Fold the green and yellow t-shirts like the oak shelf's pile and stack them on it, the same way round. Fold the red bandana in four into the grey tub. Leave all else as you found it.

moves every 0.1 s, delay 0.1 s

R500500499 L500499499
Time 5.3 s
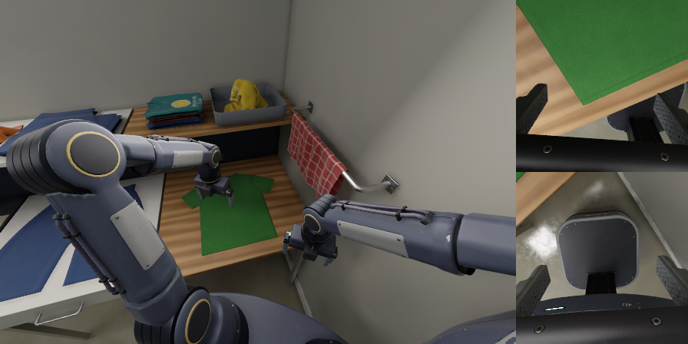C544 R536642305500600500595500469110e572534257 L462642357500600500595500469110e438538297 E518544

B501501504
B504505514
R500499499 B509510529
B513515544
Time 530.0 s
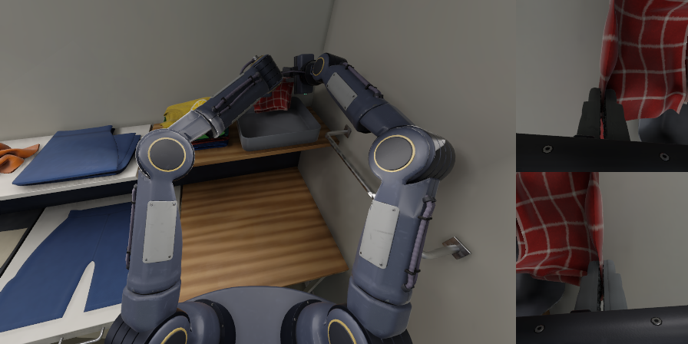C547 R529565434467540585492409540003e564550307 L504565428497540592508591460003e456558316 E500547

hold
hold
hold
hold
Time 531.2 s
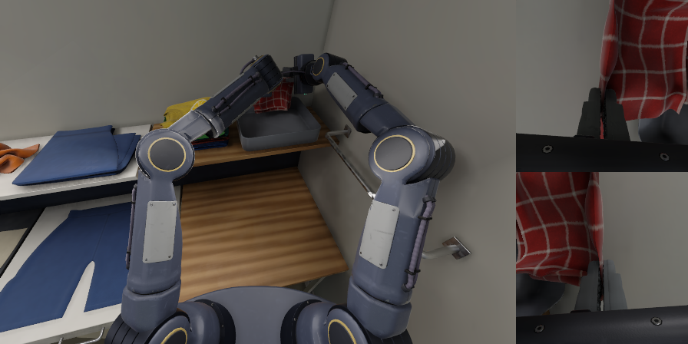C547 R529565434467540585492409540003e564550307 L504565428497540592508591460003e456558316 E500547

hold
hold
hold
hold
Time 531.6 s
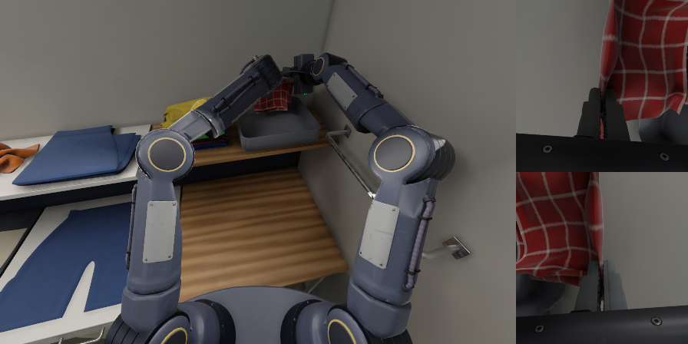C547 R529565434467540585492409540003e564550307 L504565428497540592508591460003e456558316 E500547

R499500500 L499500499
R499502501 L499502501
R499503502 L498504502
R499504502 L498504503
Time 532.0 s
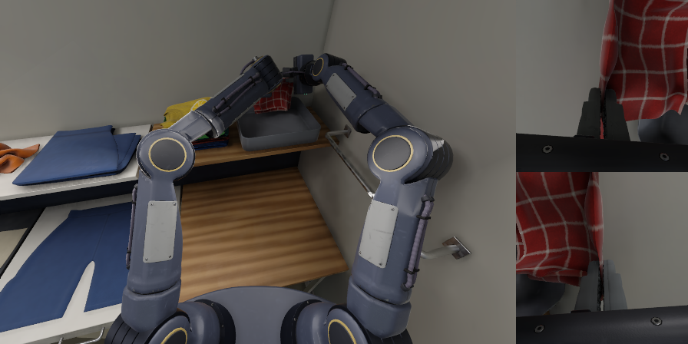C547 R529566434467540585492409540003e563550307 L504566429497540592508591460003e456558316 E500547

R498504502 L498504502
R498504502 L498504502
R498503502 L498504502500501499500
R498503502 L498504502
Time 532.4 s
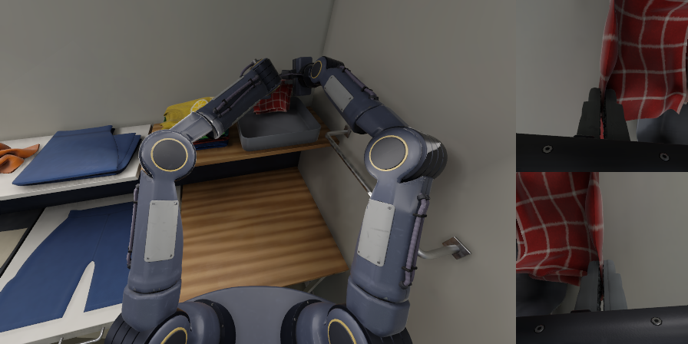C547 R528568436467540585492409540003e563552308 L503568430497540592508591460003e456559317 E500547

R498504501 L498504502
R499504501 L499504501
R499504501 L499504501
R498504501 L499504501
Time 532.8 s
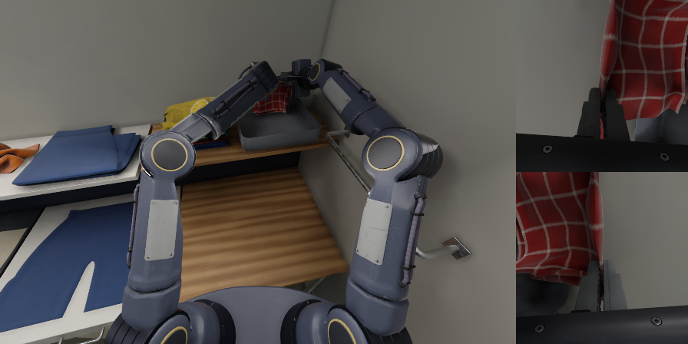C547 R528570437467540585492409540003e563553309 L503569432498540592508591460003e455560317 E500547

R498504501 L498505501
R499504500 L498504500
R499504500 L498505500
R499504500 L499504500
